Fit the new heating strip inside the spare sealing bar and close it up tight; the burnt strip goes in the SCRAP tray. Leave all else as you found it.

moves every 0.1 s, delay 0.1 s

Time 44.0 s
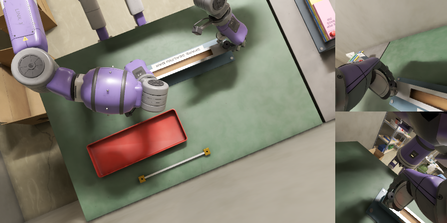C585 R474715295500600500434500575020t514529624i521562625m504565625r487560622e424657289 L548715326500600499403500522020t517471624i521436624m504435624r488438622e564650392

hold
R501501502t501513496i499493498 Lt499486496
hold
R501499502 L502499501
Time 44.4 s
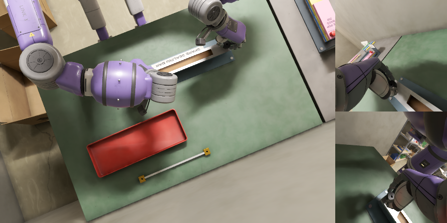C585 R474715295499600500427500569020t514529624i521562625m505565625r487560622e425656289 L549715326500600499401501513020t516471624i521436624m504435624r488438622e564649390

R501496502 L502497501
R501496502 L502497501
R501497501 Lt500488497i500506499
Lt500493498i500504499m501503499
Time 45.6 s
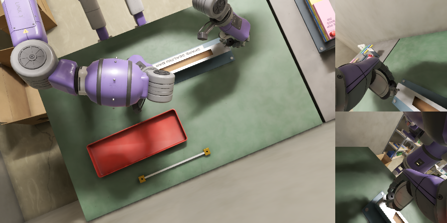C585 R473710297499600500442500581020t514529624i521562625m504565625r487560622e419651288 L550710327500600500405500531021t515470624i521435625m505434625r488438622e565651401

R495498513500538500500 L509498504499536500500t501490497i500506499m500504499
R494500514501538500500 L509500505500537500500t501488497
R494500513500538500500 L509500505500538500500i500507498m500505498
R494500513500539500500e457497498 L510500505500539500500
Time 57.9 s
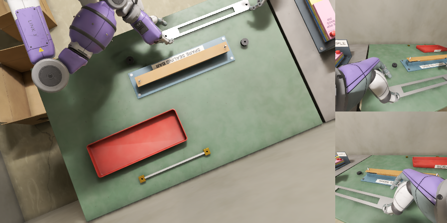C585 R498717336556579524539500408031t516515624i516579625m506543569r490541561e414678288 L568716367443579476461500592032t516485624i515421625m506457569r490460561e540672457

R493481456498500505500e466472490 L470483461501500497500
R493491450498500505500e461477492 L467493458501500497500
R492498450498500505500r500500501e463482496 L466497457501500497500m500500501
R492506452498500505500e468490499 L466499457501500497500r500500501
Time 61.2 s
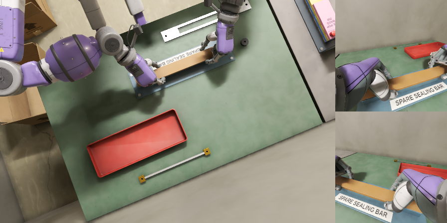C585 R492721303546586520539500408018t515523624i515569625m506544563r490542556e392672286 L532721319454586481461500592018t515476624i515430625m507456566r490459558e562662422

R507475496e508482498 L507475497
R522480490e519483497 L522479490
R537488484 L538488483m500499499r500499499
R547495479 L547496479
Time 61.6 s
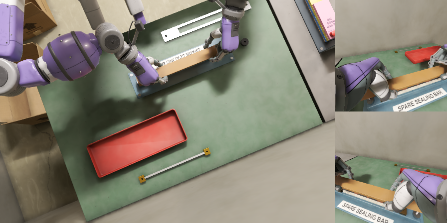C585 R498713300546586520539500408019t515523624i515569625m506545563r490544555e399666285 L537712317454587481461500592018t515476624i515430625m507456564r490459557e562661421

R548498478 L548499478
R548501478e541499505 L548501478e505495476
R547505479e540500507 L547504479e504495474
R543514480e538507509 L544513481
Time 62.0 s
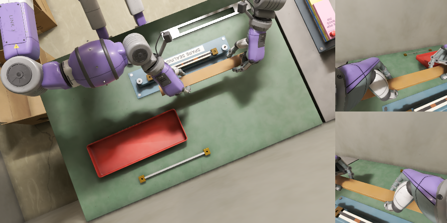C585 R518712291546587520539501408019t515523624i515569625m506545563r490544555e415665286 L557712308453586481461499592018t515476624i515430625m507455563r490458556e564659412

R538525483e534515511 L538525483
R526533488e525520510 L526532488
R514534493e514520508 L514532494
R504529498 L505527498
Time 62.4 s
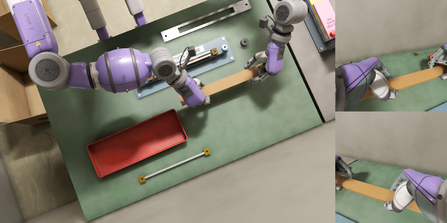C585 R532722285546587520539501408019t515523624i515569625m506545563r490544555e426672290 L571722302453586481462499592018t515476624i515430625m507455563r490458556e565662402

R501518500 L501518500
R500512500 L500512501
R500510500 L500509500
L500506500
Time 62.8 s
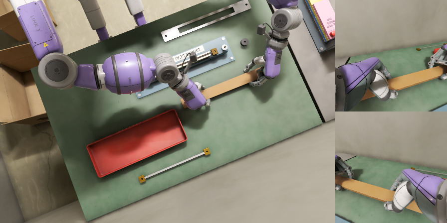C585 R532730285546586520539500408019t515523624i515569625m506545563r490544555e426676291 L572729302454586481461500592018t515476624i515430625m507455563r490458556e565664400

hold
R500504500
hold
Rt500511498i501490498 Lt501490498i501510498r500499500
Rt500504499i500497499 Lt500497499i500503499r500499500
R500503500t500499500i500501500 L500501499t500501500i500499500r500501500
Rt500498500i500501500 Lt500501500i500499500r500501500
R500501500t500498500i500502500 L499500500t500502500i500498500
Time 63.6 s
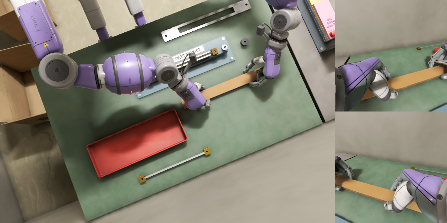C585 R532730285546586520539500408020t516522624i515570625m506545563r490544555e426676291 L572730301454586481461500592020t516477624i515429625m507455563r490458556e565664400

R500497500t500497500i500503500 L499496500t500503500i500498500
R500491500t500494500i500507500m500499502r500499502 L500490500t500506500i500494500m500500502r500500502
R499479500t499495500m500499505r500498505 L500479500t500506500m500501506r500501505
R496469501m500498507r500497506e496480495 L497471502m500502507r500502506
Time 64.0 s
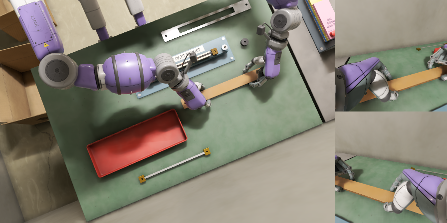C585 R532727285546587520539501408027t516518624i515575625m506544564r490543556e426674291 L572727301454587481461500592026t515481624i515425625m507456564r490458557e565663401

R487462504499500501500m500499507r500498507e488474492 L489464508500500499500i500499500m500501507r500502506
R476462507499500503500t500504500i500498500m500500507r500499506e479472490 L480462514501500497500t500496500i500502500m500500506r500501506
R463471511498500505500t500506500i500496500e473477490 L470469521502500494500t500494500i500504500r500500504
R455482514498500506500e468482491 L461480525503500492500i500504500
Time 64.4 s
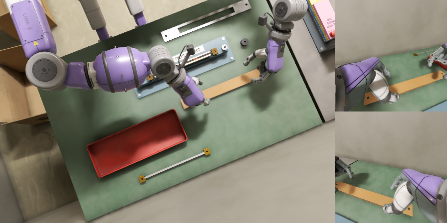C585 R526713287544588518538500408027t515518624i515576625m506543573r490540565e418664287 L566713305456588481461500592027t515482624i515423625m507457573r490460565e564659411

R451493515498500506500t500504500i500496500e467487493 L457492528504500492500i500504500
R449497516498500507500t500499500i500499500 L456499529504500493500t500501500i500500501
R448500516498500507500t500504500i500496500m500500499 L458508528504501493500t500496500i501505500r500500499
R448501516498500507500t500501500i500499500m499500500 L463516525503501494500t500500501i500502500r500499500
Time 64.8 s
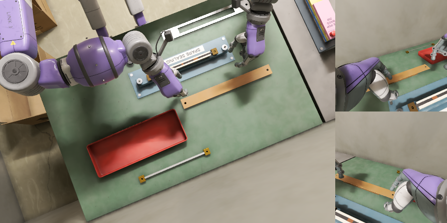C585 R505709293537592515538500408022t515521624i515573625m506544574r490541566e404659285 L549710317467593485461500592022t515479624i515426626m507457574r490460566e562660422

R451508515498499507500t500503500i500498500e467496499 L475524516502501496500t500498500i500505499r500499500
R457516513498499506500t500509498i501491498m500500498r500500498e473500501 L488527507t500491498i500510498m500500498r500500498
R471525509499500504500t500501500i500499500m500500501r500500501e482509501 L497524502t500499500i499500500m500500501r500501500
R486529504t500507499i500493499m500500499r500500499e493515501 L500516500t500499500i500500501
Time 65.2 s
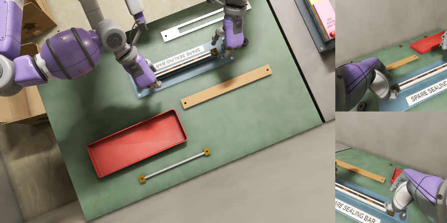C585 R486713298530595512539499408013t515527623i516567624m506543573r490541565e393660285 L540719323472595488462500592013t515473623i515435624m507457573r490459565e562661424

R495526502t500495501i499504501m500500502r500500501 L500509500t500499501i500501501
R499517501 L500503500
R500508500 Lt500496500i500506500
R500503500 Lt499496500i500505500
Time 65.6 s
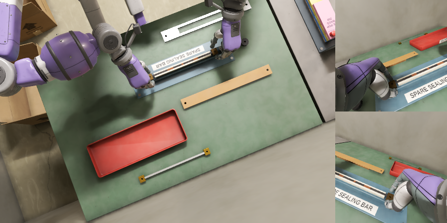C585 R484723299529595512538500408017t515525624i515569625m506543574r490540566e392665285 L540723323471595488462500592011t516472624i515435625m507457575r490460566e562661423

Lt500496500i500501500
Rt500503500i500498500 Lt500498500i501504499m500500499
Rt500505500i500493500 Lt501492498i502510497m500500498r500499498
Ri500491500 Lt501486495i502517494m500500497r500500497
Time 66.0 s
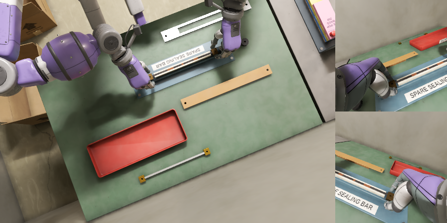C585 R484723299529595512538500408015t516526624i515568625m506543574r490541566e392665285 L540723323471595488462500592009t515470625i516437626m507457574r490460565e562661423

Rt500504500i500496500 Lt501483495i502518494m500500497
Rt499504500i500496500 Lt501483494m500500497r500500497
Rt499502499i500497499 Lm500500497r500500497
Rt500507498i501491498m500500498r500500498 Lm500500497
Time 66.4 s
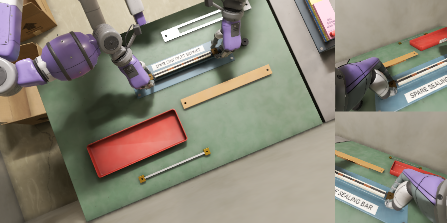C585 R484723299529595512538500408010t515529625i515564626m506543575r490541566e392665285 L540723323471595488462500592007t515470624i515438625m507456570r490460561e562661423

Rt501513496i502486495m500500497r500500497 Li503517494m500500497r500500497
Rt501514496i502485495m500500497
Rt501514496m500500497r500500497 Lm500500497r500499497
Rm500500497r500500497
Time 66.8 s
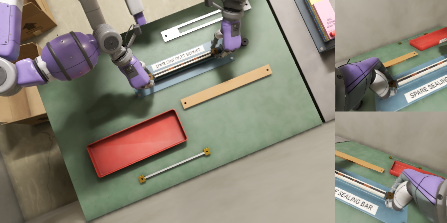C585 R484723299529595512538500408008t515530624i515561625m506544571r490541562e392665285 L540723323471595488462500592007t515470624i516438625m507456567r490460558e562661423

Rm500500497 Lm500500497
Rm500500497r500500497 Lm500500497r500499499
R500499500 L500499500
R500495500m500500497r500501497 L500494500
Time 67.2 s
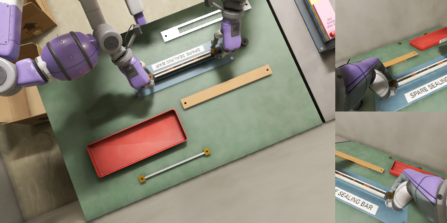C585 R484723299529595512538500408008t515530624i515561625m506544568r490541559e392665285 L540723323471595488462500592007t515469624i516438625m507456564r490458557e562661423

R500488499 L500487499m500499499r500499499
R498478495t501509498i501491498m500500497r500501498 L498478495
R494472489t501506499i501494499m500500497r500501499 L494473489
R486477474m500501498r500501499e473481503 L486478475
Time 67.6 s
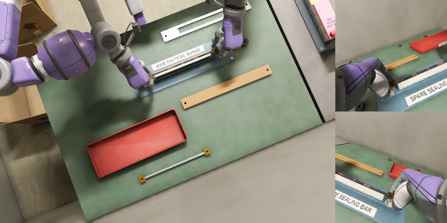C585 R483715297529595512538500408009t515529624i515562625m506544565r490542557e390660285 L539715321471595488462500592008t515469624i516438625m507455563r490457556e562660422

R479488461i501493498 L479487462500499500500e510489453
R476496453 L475495454e508486442
R475499453500499500500 L475498453
R475500452 L475501453
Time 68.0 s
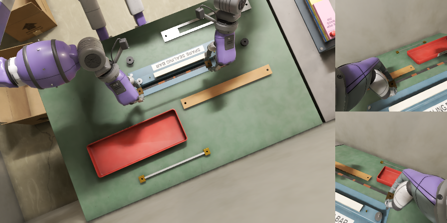C585 R474712279528595512539500408009t516529624i515562625m506545564r490543556e375657288 L530711303471595488461500592008t515469624i516438625m507455563r490457556e565656401

R475499453t500508498i501493498 L475500454
R475500452 L475500453
R475500453 L475500454e486493446
R475500453t501508498 L475500454500499500500
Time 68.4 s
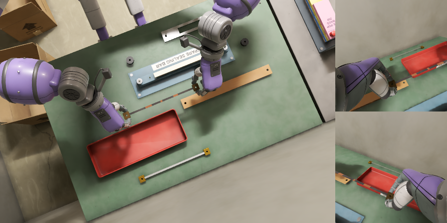C585 R463712260528595513539500408009t515529624i515562625m506545564r490543556e366657291 L520712284471595488461500592008t515469624i516438625m507455563r490457556e562653377

R475500453 L475499454
R475501453500499500500t501510497i501491497 L475500454
R476502453t501512497i502489497m500500499e500499500 L475502454
R477511456t501513497i502487496r500501500 L477511457
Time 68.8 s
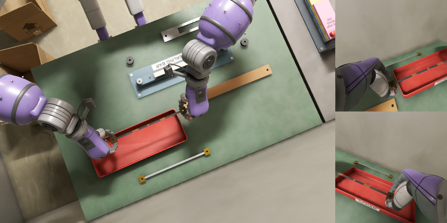C585 R453712240528595513540501408009t516530624i515562625m506545563r490543556e364657292 L510712265471595488460499592008t515469624i516438625m507455563r490457556e552653357

R479521460t501515496i502486495 L479521462t503484495
R486531473t502516495i503484494 L486530473e479516474
R493532486 L493532485e487516485
R497527495 L498528495e493515492
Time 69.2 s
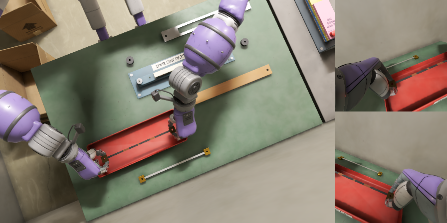C585 R447721228528595513540501408008t516530624i516561625m506545563r490543556e366661291 L503721253471595489460499592008t516470624i516438625m507455563r490457556e544657347

R500517499t501514496i502486495 L499518499499499500500e498510499
R500512501t501512497i501487496 L500512500
R500510501t500507498i500493498 L500510500
Rt501506498 L500506500
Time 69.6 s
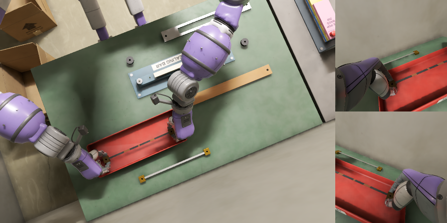C585 R447729228528595513540500408009t516530624i515562625m506545563r490543556e367665291 L503729252472595488459500591008t516470624i516438625m507455563r490457556e542663345

Rt501507498
Rt501509498i502490497
Rt501511497i502489496
Rt501509498i502491497 Lt501488497i502513496
Rt500503499i500497499 Lt500496499i500504499
Rt500499500i500501500 L500501500t500501500i500499500
R500502500t500498500i499501500 Lt500501500i500499500
R500501500t500497500i500502500 L500499500t500502500i500498500
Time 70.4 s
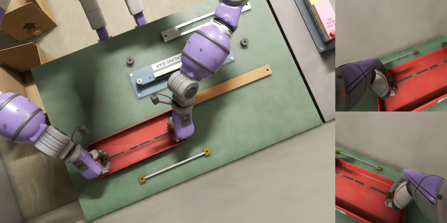C585 R447729228528595512540500408010t516529624i515563625m506545563r490543556e367665291 L503729253472595487459500591010t516471624i515437625m507455563r490457556e542663345

R500498500t500497500i500503500 L500496500t500502500i500498500
R500492501t500494500i500507500m500500502r500499501 L501491500t500506500i500493500m500500502r500501502
R500482501i500507500m500499506r500498505 L501482500m500501506r500501505
R500475500t500498500i500504500r500499505 L500476501t500503500r500501505
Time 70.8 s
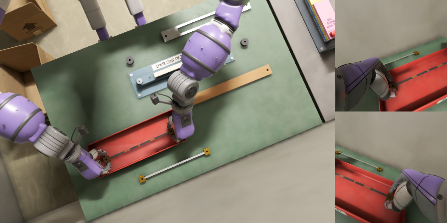C585 R447727228528595513540500408017t516524624i515568625m506544564r490543557e367665291 L503726252472595488459500591016t515475624i515433625m507455564r490458557e543662345

R500477500m500500506r500499505e497488501 L500477500m499500506r500501506
R500484500m500500506r500499505 L500484500m499500506r500501505
R500492500m500500505r500499504 L500492500r500501505e500492500
Rr500499503
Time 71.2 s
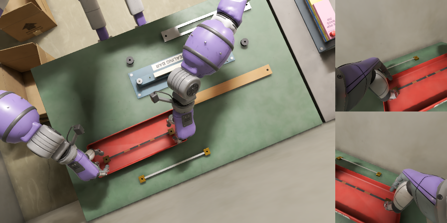C585 R447718228528595513540500408019t516523624i515570625m507543572r490541564e366660291 L503718253472595487459500591019t515477624i515429626m506456572r490460565e543657346

Rm500500502r500499502 Lm500500502
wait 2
Lt499504501i499495501
Lt499514502i499484502
Lt499526501i499473500
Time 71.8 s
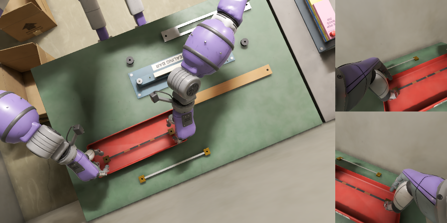C585 R447718228528595513540500408019t516523624i515570625m507543574r490540566e366660291 L503718253472595488459500591022t515479625i515426626m506457574r490460566e543657346

Lt500530498i500472497
Lt501523497i501481496
hold
hold
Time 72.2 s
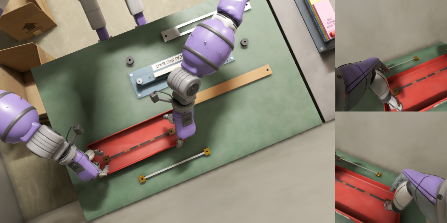C585 R447718228528595513540500408019t516523624i515570625m507543574r490540566e366660291 L503718253472595488459500591068t515510624i515396624m506456574r490460566e543657346

hold
hold
Rt499497501i499505501
Rt499487502i499516502
Rt499475501i499527500
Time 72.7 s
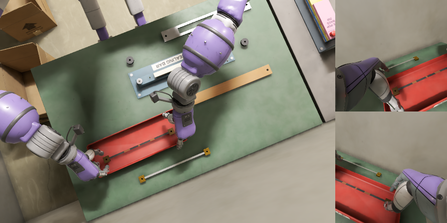C585 R447718228528595513540500408025t515520625i515576626m507543574r490540566e366660291 L503718253472595488459500591072t515512623i515394624m506456574r490460566e543657346

Rt500470499i500529498
Rt501476497i501520497
hold
hold
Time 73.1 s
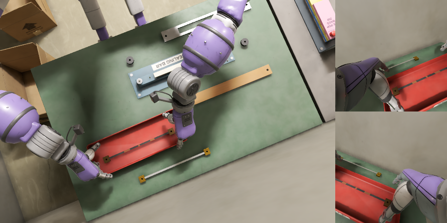C585 R447718228528595513540500408070t515490623i515605624m507543574r490540566e366660291 L503718253472595488459500591072t515512623i515394624m506456574r490460566e543657346

Rt500498500
hold
R500499500t500508502i500498501 L500499500t500497501i500509502
R502494499t500512502i500492502 L502494499t500492502i500514502
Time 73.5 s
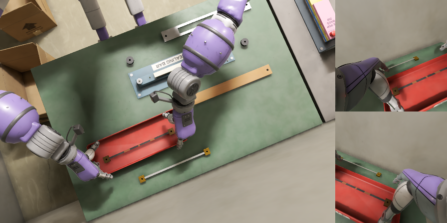C585 R447718228528595513540500408071t515488623i515605624m507543574r490540566e366660291 L503718253472595488459500591071t515512623i515396624m506456574r490460566e543657346

R506488497500500501500t500514501i500489501 L505489497500500499500t500489501i500517497
R519488490498500505500t500510500i500488501 L518488489502500495500t500488501i500512493
R533491483496500509500i500489494 L531492481504501491500t500490498i500511485
R545496477495500512500i500488488 L542496474505501488500t500491493i501511485
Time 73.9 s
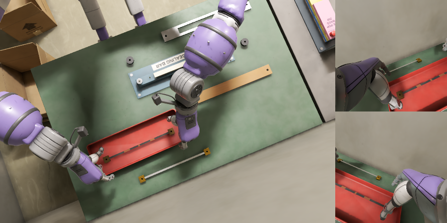C585 R454714224522597510540501408048t516504626i515590625m507543574r490540566e375658288 L510714249478597490460500592047t516498625i515416618m506456574r490460566e542654344

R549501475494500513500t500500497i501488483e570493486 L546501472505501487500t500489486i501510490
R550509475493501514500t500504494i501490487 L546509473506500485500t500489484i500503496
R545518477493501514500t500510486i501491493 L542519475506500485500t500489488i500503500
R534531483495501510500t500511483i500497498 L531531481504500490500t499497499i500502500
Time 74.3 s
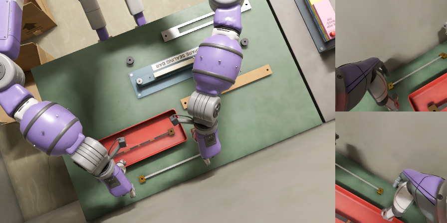C585 R472717214504600503540501408036t516509619i516575608m507543574r490540566e405659285 L529717238496600499461500592029t516484609i516425608m506456574r490460566e531658335

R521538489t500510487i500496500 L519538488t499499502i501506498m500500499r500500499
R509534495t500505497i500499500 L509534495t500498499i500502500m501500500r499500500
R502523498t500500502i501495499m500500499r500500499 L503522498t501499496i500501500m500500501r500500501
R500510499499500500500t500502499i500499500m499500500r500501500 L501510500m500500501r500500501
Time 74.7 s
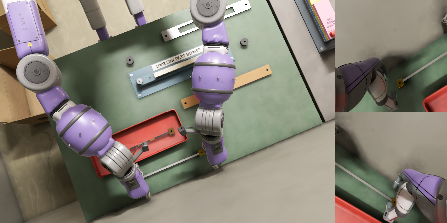C585 R478730211500600501539500408025t516518609i517572607m507543574r490540566e418667287 L534730235500600500461500592024t516481608i517428608m507457574r490460566e524667332

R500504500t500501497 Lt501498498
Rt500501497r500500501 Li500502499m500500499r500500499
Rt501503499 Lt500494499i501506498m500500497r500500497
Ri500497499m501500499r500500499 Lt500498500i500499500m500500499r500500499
